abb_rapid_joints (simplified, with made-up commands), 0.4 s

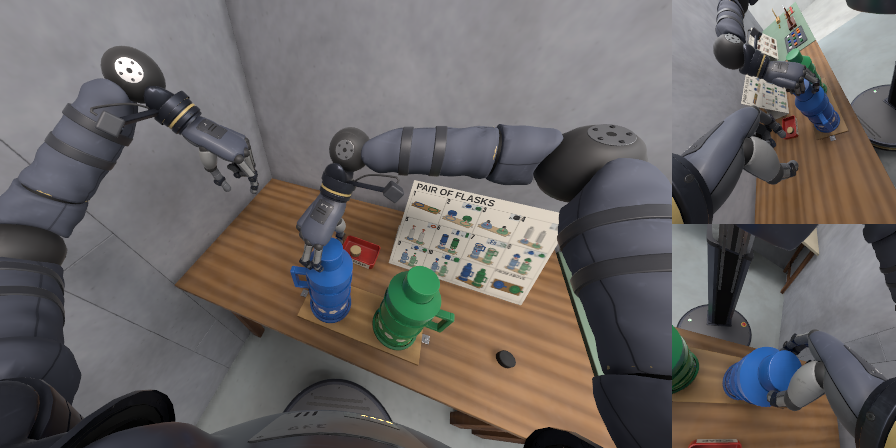R joints 98 15 -100 93 -52 71 106, 401 43 1069, 9 -6 -99, -81 58 -11, 61, tips 15 9 124, 24 85 125, 6 85 125, -10 42 56, -22 42 51. L joints 69 53 -41 97 109 -98 -45, 479 235 1177, 0 0 -100, 3 100 0, 26, tips 15 -18 124, 15 -76 125, 7 -43 74, -10 -41 66, -21 -39 60. Torso joints 774. Base. Camera 128 6 1482, 65 5 -75, 7 -100 0
T_ROB_R: MoveAbsJ [98.2,14.6,-100.1,93.3,-52.5,71.2,105.9], v10, fine, tool0;
T_ROB_R: g_MoveTo 60.6;
T_ROB_R: Set_thumb [14.6,9.2,124.4];
T_ROB_R: Set_index [24.1,85.0,125.4];
T_ROB_R: Set_middle [5.6,84.5,125.1];
T_ROB_R: Set_ring [-10.2,41.7,56.3];
T_ROB_R: Set_little [-21.9,41.6,51.3];
T_ROB_L: MoveAbsJ [68.6,52.5,-41.4,97.4,109.4,-98.0,-45.0], v10, fine, tool0;
T_ROB_L: g_MoveTo 26.0;
T_ROB_L: Set_thumb [14.6,-18.5,124.0];
T_ROB_L: Set_index [14.7,-75.5,124.9];
T_ROB_L: Set_middle [6.6,-43.4,74.3];
T_ROB_L: Set_ring [-9.8,-40.5,65.9];
T_ROB_L: Set_little [-21.4,-38.8,59.6];
Set_torso [773.7];
Set_base [0.0,0.0,0.0];

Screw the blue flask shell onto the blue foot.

T_ROB_R: MoveAbsJ [96.4,7.2,-97.8,85.4,-52.4,88.2,80.5], v80, fine, tool0;
T_ROB_R: g_MoveTo 69.7;
T_ROB_R: Set_thumb [14.6,4.6,124.4];
T_ROB_R: Set_index [24.0,88.5,125.4];
T_ROB_R: Set_middle [6.1,90.2,125.2];
T_ROB_R: Set_ring [-10.2,39.7,60.6];
T_ROB_R: Set_little [-20.9,38.9,55.5];
T_ROB_L: MoveAbsJ [68.5,52.6,-41.3,97.4,109.5,-98.0,-45.1], v10, fine, tool0;
T_ROB_L: g_MoveTo 26.4;
T_ROB_L: Set_thumb [14.7,-18.4,124.0];
T_ROB_L: Set_index [14.6,-75.6,124.9];
T_ROB_L: Set_middle [6.6,-43.5,74.4];
T_ROB_L: Set_ring [-9.8,-40.6,65.8];
T_ROB_L: Set_little [-21.0,-39.3,59.2];
